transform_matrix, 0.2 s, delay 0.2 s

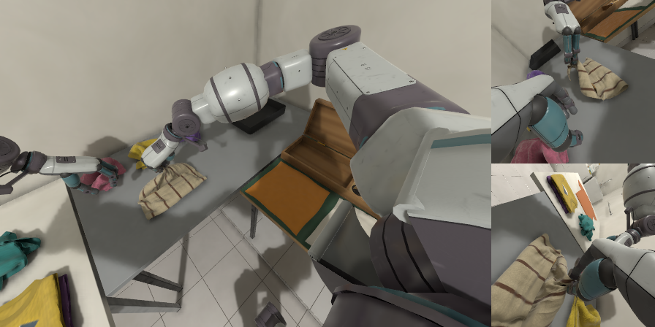R 714 -123 925, 48 -2 -88, 3 100 0, 0, tips 21 52 153, 32 67 156, 7 56 153. L 798 75 903, 1 0 -100, 7 100 0, 36, tips 21 -30 153, 30 -86 154, 5 -86 154. Base. Head -45 48. Camera 186 -56 1407, 47 -47 -74, -71 -71 0
right matrix: -0.879 0.034 0.476 0.714 0.029 0.999 -0.017 -0.123 -0.477 -0.001 -0.879 0.925; gripper: 0.000; thumb: 0.021 0.052 0.153; index: 0.032 0.067 0.156; middle: 0.007 0.056 0.153
left matrix: -0.997 0.074 0.007 0.798 0.074 0.997 -0.005 0.075 -0.008 -0.004 -1.000 0.903; gripper: 0.036; thumb: 0.021 -0.030 0.153; index: 0.030 -0.086 0.154; middle: 0.005 -0.086 0.154
base: 0.000 0.000 0.000
head: -0.784 0.839

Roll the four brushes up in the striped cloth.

right matrix: -0.867 0.034 0.498 0.706 0.029 0.999 -0.017 -0.123 -0.498 0.000 -0.867 0.925; thumb: 0.026 0.088 0.136; index: 0.028 0.041 0.144; middle: 0.007 0.049 0.148
left matrix: -0.992 0.126 0.007 0.799 0.126 0.992 0.007 0.076 -0.006 0.008 -1.000 0.901
